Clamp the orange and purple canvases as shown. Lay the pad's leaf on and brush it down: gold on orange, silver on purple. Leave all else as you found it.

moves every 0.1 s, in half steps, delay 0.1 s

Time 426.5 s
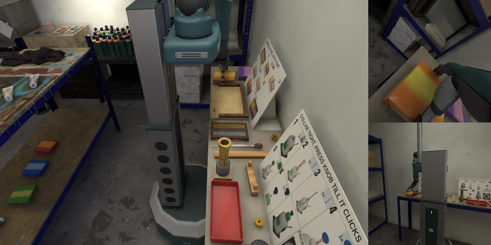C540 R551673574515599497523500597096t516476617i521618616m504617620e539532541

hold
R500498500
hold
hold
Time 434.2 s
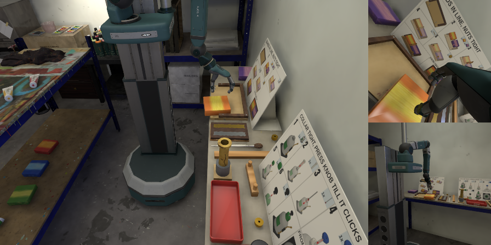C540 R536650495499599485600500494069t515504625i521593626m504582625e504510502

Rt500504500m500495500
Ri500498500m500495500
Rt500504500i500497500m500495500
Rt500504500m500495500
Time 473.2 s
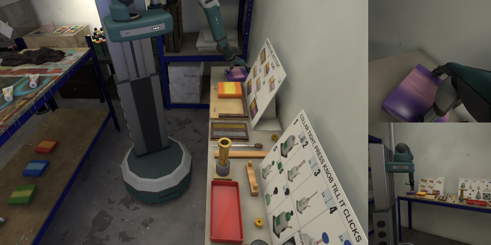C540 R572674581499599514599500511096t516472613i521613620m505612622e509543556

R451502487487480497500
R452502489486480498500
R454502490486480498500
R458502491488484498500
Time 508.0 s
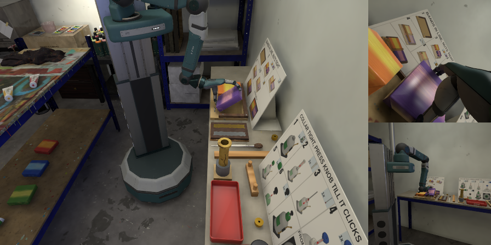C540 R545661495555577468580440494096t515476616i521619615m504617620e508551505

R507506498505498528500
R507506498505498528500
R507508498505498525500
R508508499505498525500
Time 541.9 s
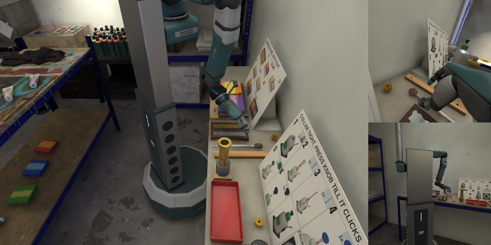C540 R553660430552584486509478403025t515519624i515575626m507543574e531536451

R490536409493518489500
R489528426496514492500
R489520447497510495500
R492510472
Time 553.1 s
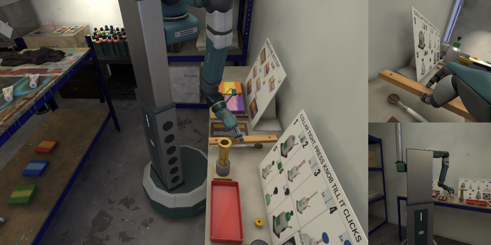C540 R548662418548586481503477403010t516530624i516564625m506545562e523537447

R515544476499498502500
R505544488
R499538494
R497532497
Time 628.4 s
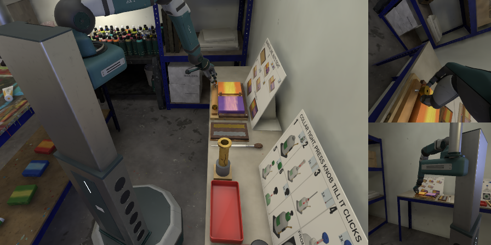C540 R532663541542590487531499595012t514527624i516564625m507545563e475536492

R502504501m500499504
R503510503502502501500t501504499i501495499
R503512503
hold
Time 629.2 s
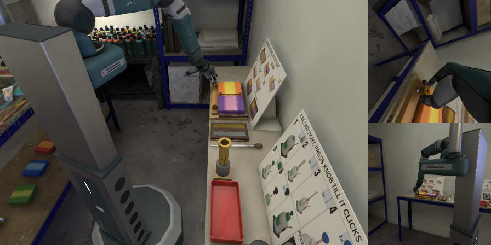C540 R533666541541590487532498595012t515527624i516565625m507544567e475539492

R500508500m500501499
hold
Ri500494499
Rt501506499
R500502500
Rt500503499i500497499
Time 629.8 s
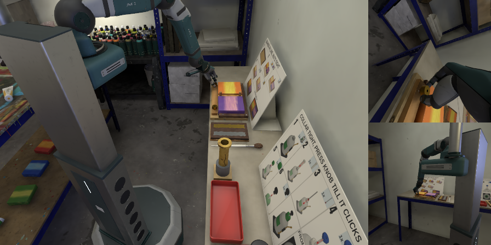C540 R533668541541590487532498595012t515527624i515564625m507544566e475540492

Rt500501500i501500500
Rt500498500i501502500
Rt500496500i500504500
Rt500496500i500504500
Ri500504500m500500501
Rt501499500i500503500m500499504
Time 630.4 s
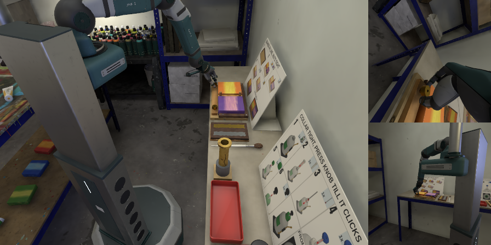C540 R533668541541590487532498595018t514523624i516568625m507545566e475541492

Rm500500505
Ri499501500m500500505
Rm499500504
hold
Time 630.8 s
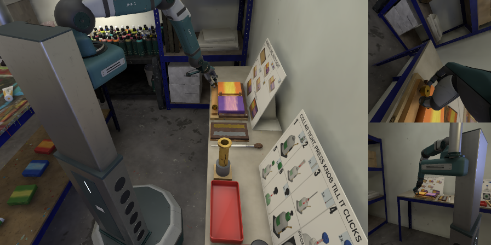C540 R533668541541590487532498595020t515522624i515571625m507544572e475541492

hold
R500482500m500500501
R500466500t500494500i500506500
R506466499507508504500t500487500i500513500
R511478496515518504500
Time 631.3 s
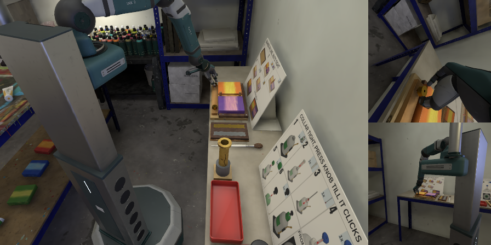C540 R533664541541590488532498595022t515521624i515572626m506544574e475537492

R515488494520524507500
R516492493523524506500
R516496493526526506500
R516496493526526506500
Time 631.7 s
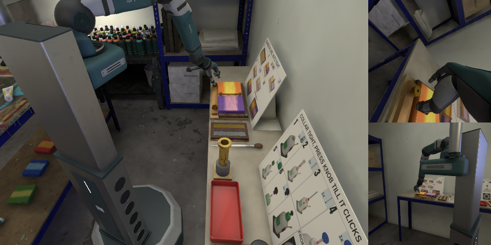C540 R535661540536593494546488588039t515510624i515584625m506544574e476535491

R516498493526524509500
R516498493526524509500
R518498491528524507500
R518496491528522507500
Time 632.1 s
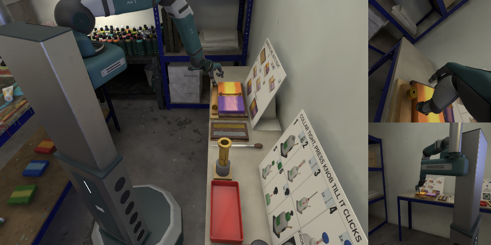C540 R538661540531595506562475575039t515509624i515584625m506544574e478537489

R514500493526520506500
R512506495522518505500
R508520494515510504500
R505530497
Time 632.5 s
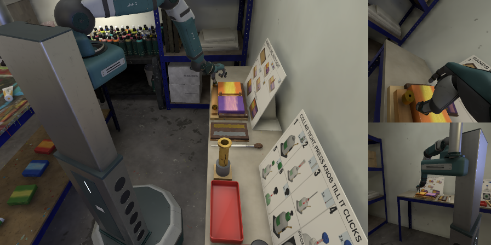C540 R541661539528594519573466559039t515509624i515584625m506544574e480540487

R501524498503502500500
hold
R500500500
hold
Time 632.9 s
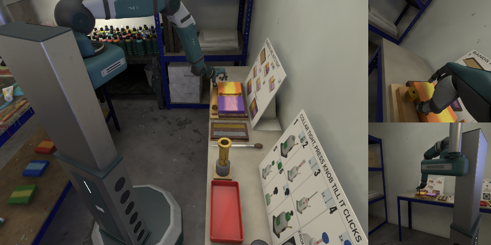C540 R542665538528594521575465556039t515509624i515584625m506544574e480545487

R499500504498498499500
R496500517498496499500
R493500530500494500500
R485498527
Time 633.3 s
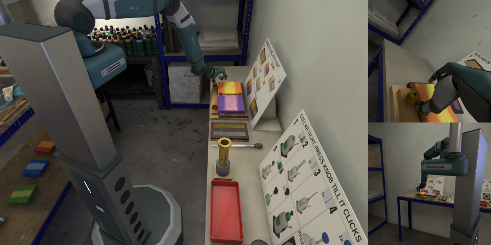C540 R541665541528594521574465558040t515509624i515584625m506544574e479545487

R477498518500496500500
R476500519500496500500t505502501
R483500527500496500500t508503501
R496500530500496500500t511505501
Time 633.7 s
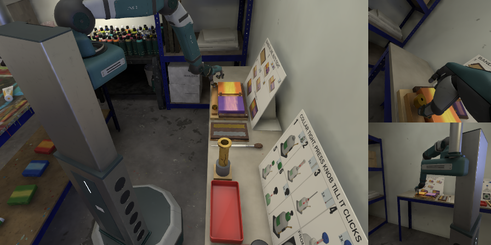C540 R537665544527594522572466560045t507504623i515584625m506544574e478545490

R511498530t512509502
R524498525503500500500t509513501
R527498517t503514501
R521500522t500511500
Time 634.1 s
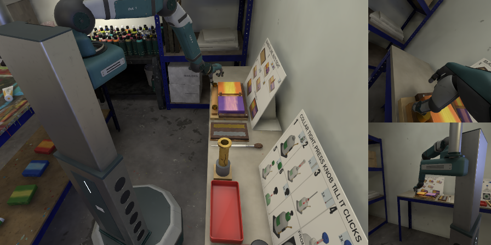C540 R539665550526594522571466561041t522508625i515584625m506544574e476547491

R507500529501498498500t497507500
R470500514500494500500t494499500
R440500484t494495500
R453498448500502500500
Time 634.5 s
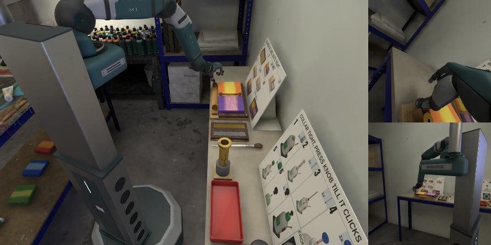C540 R537665553526594523570466563034t518514625i515584625m506544574e475549492

R487500424500508500500t498496500
R534502434500512500500
R560502459500512500500
R546500494500506500500
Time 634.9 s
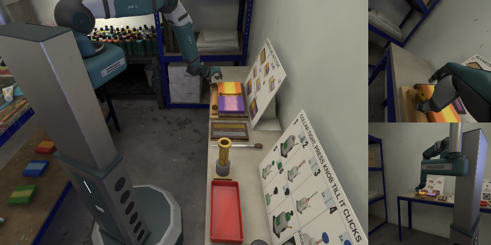C540 R537665540527594522573465558039t515510625i515584625m506544574e478543489

R513498521500498500500
R488498524
R479498519500496500500
R479500519500496500500t506501500
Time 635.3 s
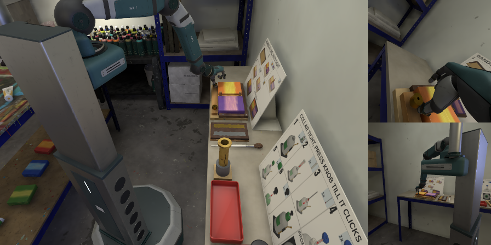C540 R540665543527594522573465559041t508508624i515584625m506544574e478545488

R484500526500496500500t510503500
R497500529501496498500t512506500
R510500529t512510501
R524498525t508512500
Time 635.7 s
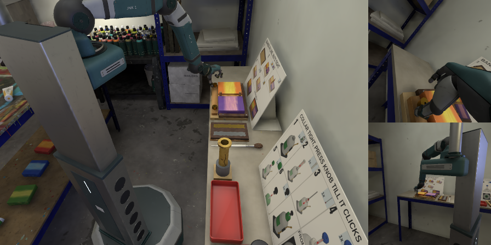C540 R537665547526594522571466561047t517501624i515584625m506544574e477545491

R529498519t502513500
R521500522t499510500
R505500528500498500500t496506500
R469500516500494500500t494499500
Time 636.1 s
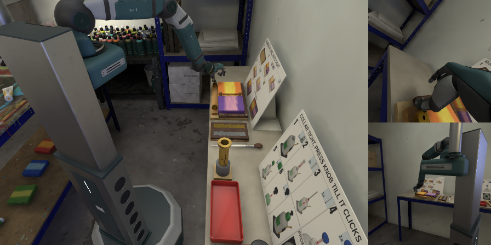C540 R541665552526594523571465561034t522514624i515584625m506544574e476549491

R442500485t494495500
R453498448500502500500t496494500
R486500426500508500500
R534500434500512500500
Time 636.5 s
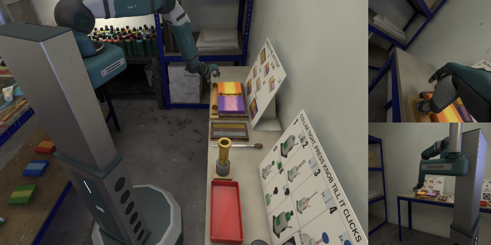C540 R533665547526594523571465562038t516510624i515584625m506544574e475545492

R560502459500512500500
R546500494
R513500521500498500500
R490498525
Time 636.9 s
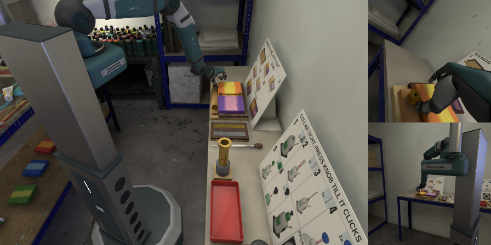C540 R541665541527594522574465557039t515509624i515584625m506544574e479545488

R479498519500496500500
R479500519500496500500t506502501
R484500526500496500500t509503502
R497500529501496498500t511506502
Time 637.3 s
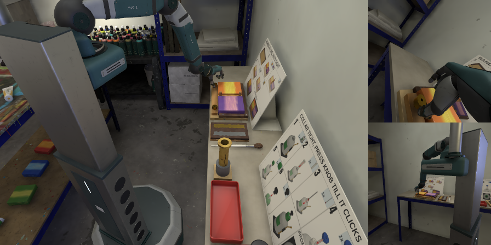C540 R537665544527594522572466560045t508503623i515584625m506544574e478545490

R510500529t512510502
R522500524t509514501
R527498517t503515500
R521500522t499511499
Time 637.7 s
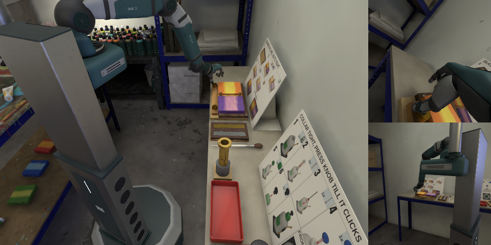C540 R539665550526594522571465561041t523508625i515584625m506544574e476547491

R507498529500498500500t497507499
R470500514500496500500t494498500
R442500485500496500500t494494500
R453500448500502500500
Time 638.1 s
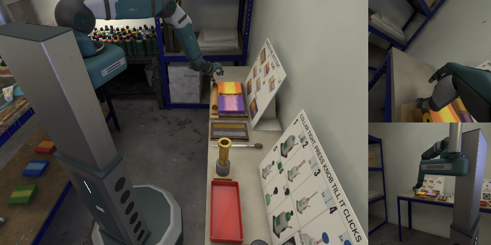C540 R537665553526594523570465562034t518515624i515584625m506544574e475548492

R486500426500508500500t498496500
R534500434500512500500
R562502460500512500500
R546500494500506500500
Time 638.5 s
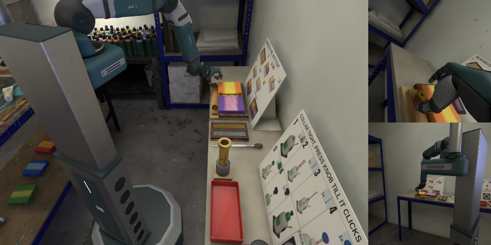C540 R537665540527594522573465558039t515510624i515584625m506544574e478543489

R513500521500498500500
R488498524
R477498518500496500500
R478500521500496500500t506501501
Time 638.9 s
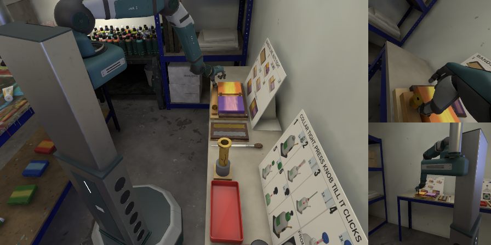C540 R540665543527594522573465559041t509508624i515584625m506544574e478545488

R485500527500496500500t509503501
R498500530501496498500t511506501
R510500529t512510501
R522500524t508514501
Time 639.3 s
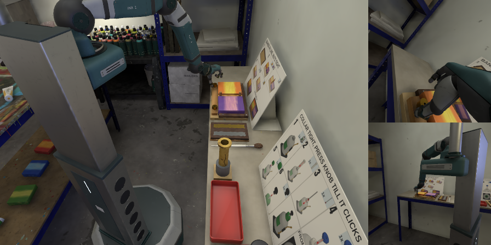C540 R537665547526594522571466561049t516500624i515584625m506544574e477545491

R527498517t503515500
R521498522t498511500
R507498529500498500500t496507500
R470500514500494500500t495498500
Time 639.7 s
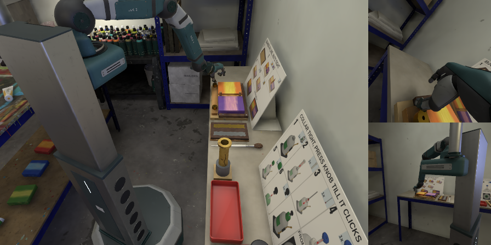C540 R541665552526594523571465561034t521515624i515584625m506544574e476548491

R442500485t495494500
R453500448500502500500
R486500426500508500500
R534502434500512500500
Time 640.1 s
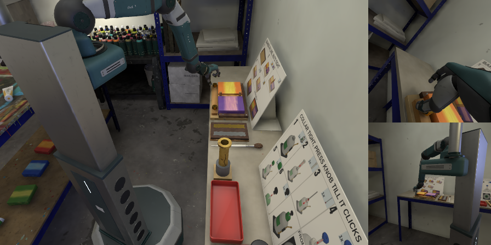C540 R533665546526594523571465562038t516511624i515584625m506544574e476545492

R561502457500512500500
R549500478500508500500
R520498491500504500500
hold
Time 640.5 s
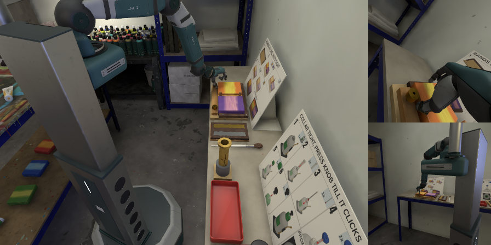C540 R542665539528594521575465557039t516510624i515584625m506544574e480545487

hold
R497500516500498500500
R493500530500494500500
R484500528
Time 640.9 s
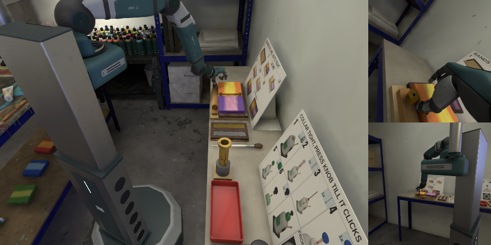C540 R541665541528594522574465557039t515510624i515584625m506544574e479545487

R477500518500496500500t501500500
R478500521500496500500
R484500526500496500500t509501501
R496500530500496500500t511504501
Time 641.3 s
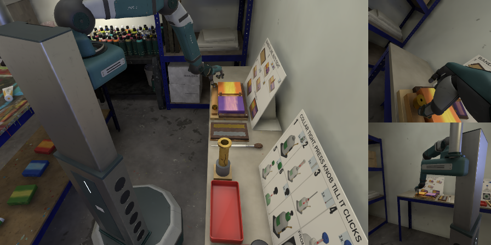C540 R537665544527594522572466560045t507504623i515584625m506544574e478545490

R508500530t513509501
R524500525503500500500t509513501
R528498516t503514501
R522498521t500511500
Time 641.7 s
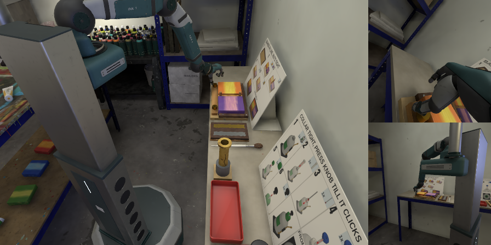C540 R539665550526594522571466561041t523507624i515584625m506544574e476547491

R507498529501496498500t497507500
R469500516501494498500t495499500
R442502485500496500500t494495500
R453500448500502500500
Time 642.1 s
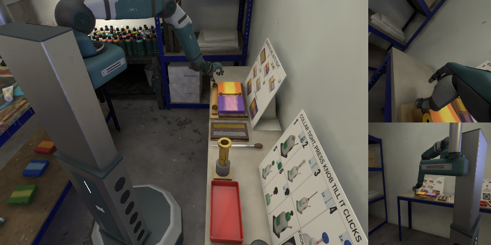C540 R537665553526594523570465563035t519514625i515584625m506544574e475548492

R486500426500508500500t497496500
R532500433500512500500t499498500
R560502459500512500500
R548500496
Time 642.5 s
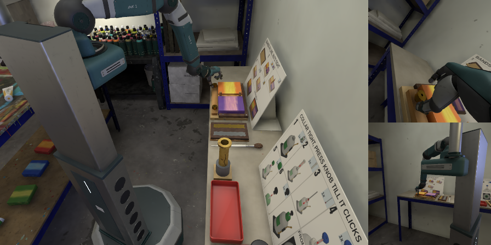C540 R537665540527594522573465558039t515510625i515584625m506544574e478543489

R515500523500498500500
R488498524
R477498518500496500500
R479500519500496500500t506501500
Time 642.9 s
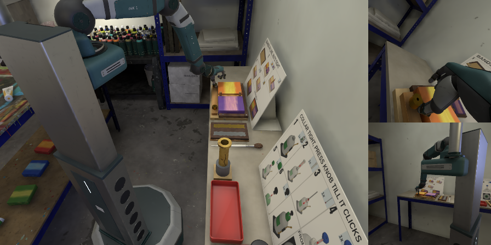C540 R540665543527594522573465559041t509508624i515584625m506544574e478545488

R484500526500496500500t509503501
R497500529500496500500t511506501
R511500530t512510501
R524498525t508513501
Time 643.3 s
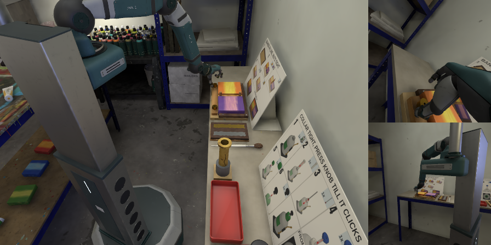C540 R537665547526594522571466562049t516500624i515584625m506544574e477545491

R527498517t503514500
R521498522t500511500
R505500528501498498500t497506500
R470500514501496498500t494498500
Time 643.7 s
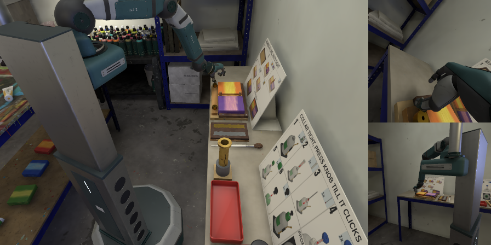C540 R541665552526594523571466561034t522515624i515584625m506544574e476548491

R442500485500496500500t494495500
R453498448500502500500t496495500
R486500426500508500500t498497500
R532502433500512500500t499498500
